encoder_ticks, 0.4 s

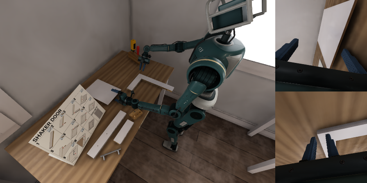R joints 54 15 -54 49 71 -75 -70, 576 -94 862, -1 42 -91, -100 -1 0, 24. L joints 8 10 7 72 93 -12 3, 604 325 867, 99 -4 -17, -17 1 -99, 110. Torso joints 491. Base. Camera 106 840 1719, 31 -58 -75, -87 -50 2
2661,2218,1434,2607,2861,1200,1256,24,2134,2156,2127,2872,3112,1913,2084,110,491,0,0,2048

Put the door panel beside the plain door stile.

2661,2217,1434,2606,2861,1200,1255,24,2148,2134,2157,2852,3148,1889,2014,110,491,0,0,2048
